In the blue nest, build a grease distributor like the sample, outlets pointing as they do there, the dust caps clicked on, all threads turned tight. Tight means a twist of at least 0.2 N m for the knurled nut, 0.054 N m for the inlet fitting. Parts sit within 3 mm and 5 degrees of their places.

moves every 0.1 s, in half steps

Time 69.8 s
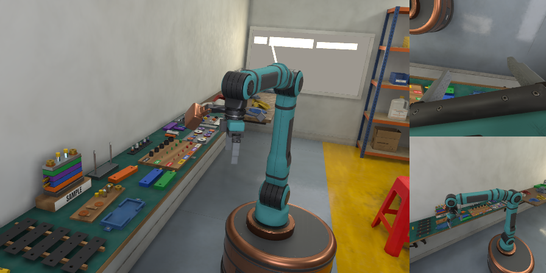C518 R531600495500600500509500400110

R502498502
E510511
E534536
E564568
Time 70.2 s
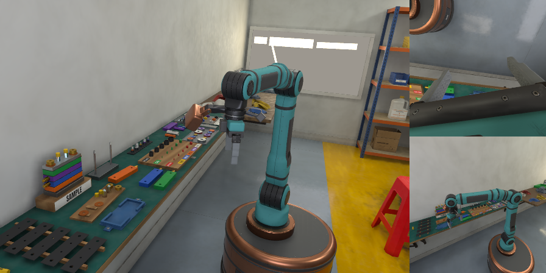C518 R531600495500600500509500400110

R502496502 E588594
E593600
E578583
hold
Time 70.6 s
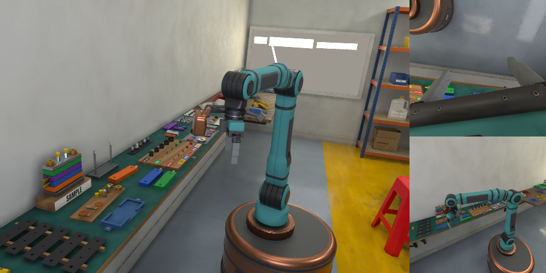C518 R530600495500600500509500400110

hold
hold
hold
hold
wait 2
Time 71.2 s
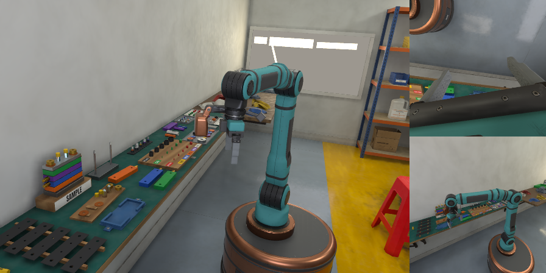C518 R530600495500600500509500400110

B501501500
B506507500
B513517500
B521527501
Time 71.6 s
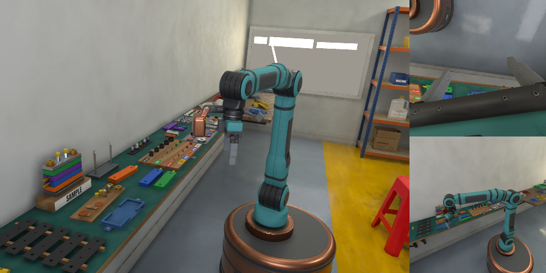C518 R528599491500600500509500400110

B529536501
B535543501
B539549500
B542553501
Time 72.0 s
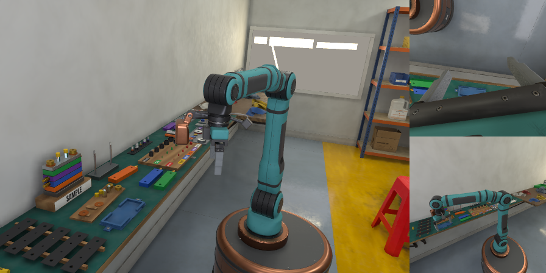C518 R515600471500600500509500400110

B543555501
B542554501
B540551501
B537546501
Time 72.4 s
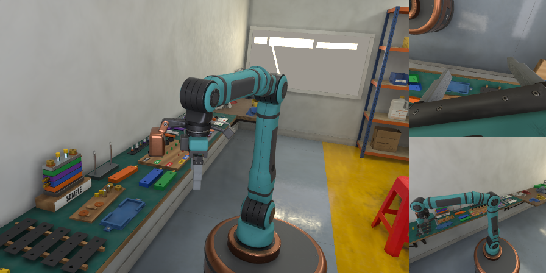C518 R501600448500600500510500400110

B532539501
B525531500
B517522500
B509512500
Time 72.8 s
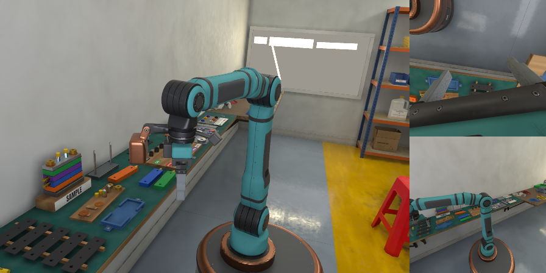C518 R493600435500600500510500400110

hold
hold
hold
hold
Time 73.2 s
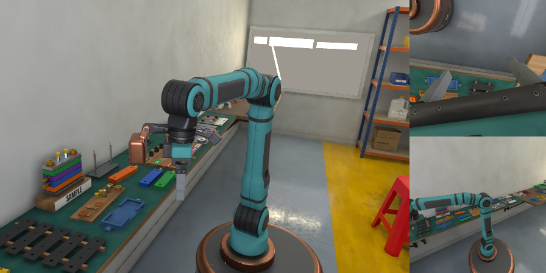C518 R493599435500600500510500400110

hold
hold
R499496506
R490496519500498500500
R478494538500494500462
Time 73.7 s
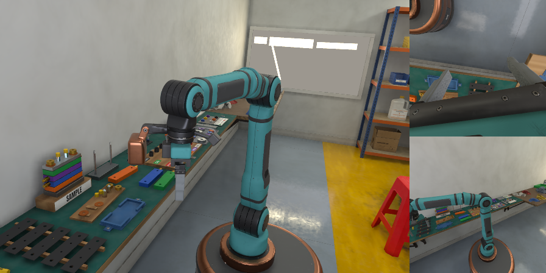C518 R492600435500600500510500400110

R457496570500488500500
R437498600500482500500
R422504623500478500500
R416506633500474502500
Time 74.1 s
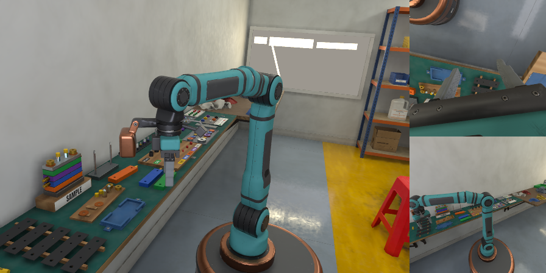C518 R482600450501600500519500402072

R414510636500472502500
R413510636500468502500
R412510635502466501500
R413512635502466501500
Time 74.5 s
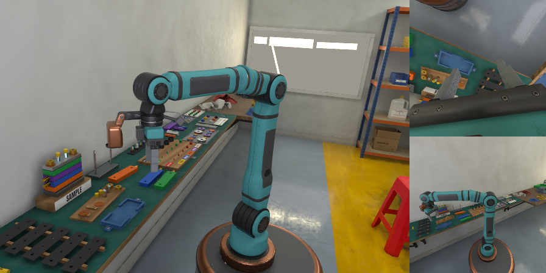C518 R467602473500600499537499407072

R411512637502464501500
R413512638501464503500
R413514637503462504500
R414516637502462504500
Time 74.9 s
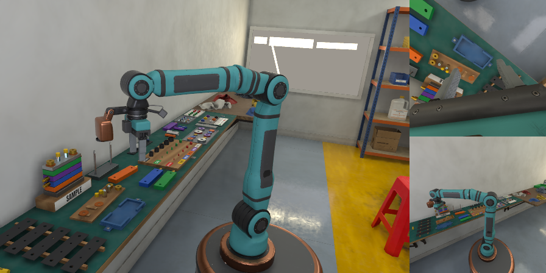C518 R451604497500600500556500417072

R413516637503462502500
R410516638503462502500
R410516636505464504500
R411518636504464504500
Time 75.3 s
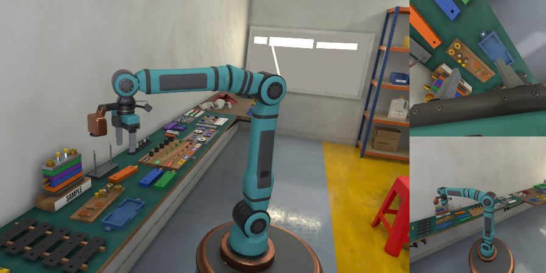C518 R436607520499600501573501432072

R411520637504464504500
R411522637503464503500
R410522634502466503500
R411524633502468503500
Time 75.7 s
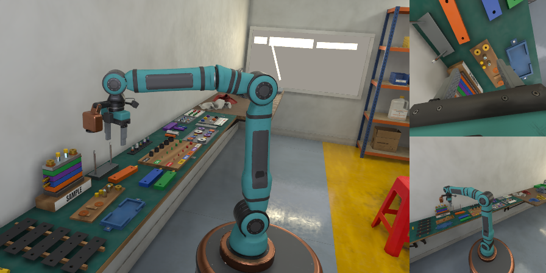C518 R420611543497600501586503449072

R413528633504472502500
R415532631504474503500
R424540616504476503500
R436544595502480504500
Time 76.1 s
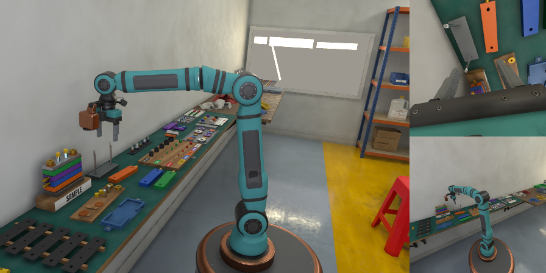C518 R405617566496600501593504464072

R459544561501488502500
R479542531
R495528510
hold
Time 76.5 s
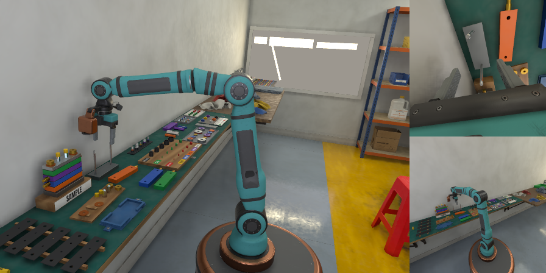C518 R400625574495600501595505469072

hold
hold
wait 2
R501496497
hold
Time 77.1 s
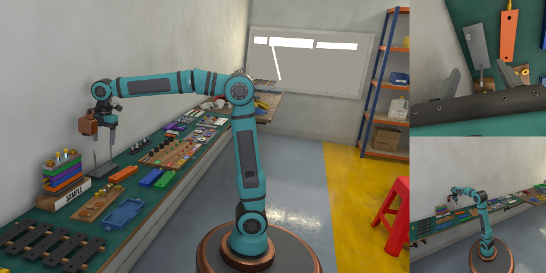C518 R400625574495600501595505469072

hold
R502496499
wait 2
R502514499499498498503
R500534500499498496500
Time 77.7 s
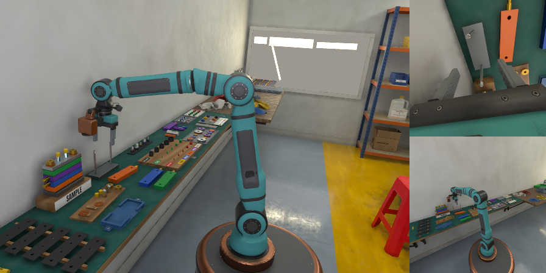C518 R400626574495600501595505469075

R497560499498498492500
R496576499497498490500
R497594499
R497606499
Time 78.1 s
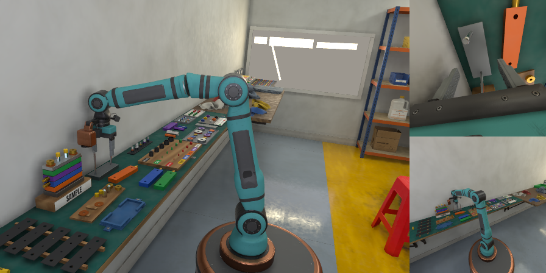C518 R399638574500600500595500470075

R500614500
R502608499
R502582499
R502552499
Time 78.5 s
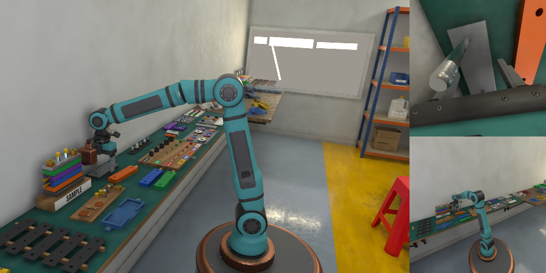C518 R399658574500600500595500470075

R502522499
R502506499
hold
R502498499500500500460
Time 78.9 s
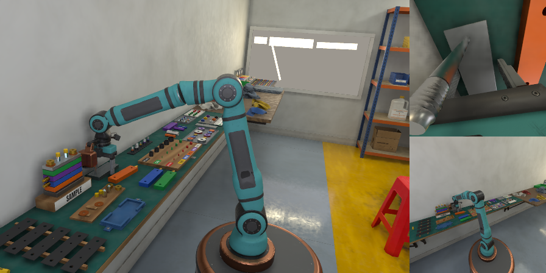C518 R399660574500600500595500470073

R502498499500500500460
R502496499500500500460
R504496499500500500490
R504496499500500500490
R504496499500500500490
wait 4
R502478499
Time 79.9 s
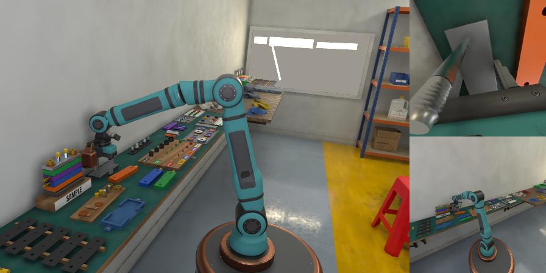C518 R399660574500600500595500470060

R502454499
R504412501
R509374501
R525346492
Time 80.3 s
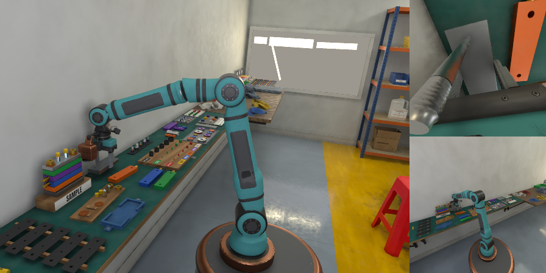C518 R399650574500600500595500470060

R540344475
R559368440
R570400407
R574436381
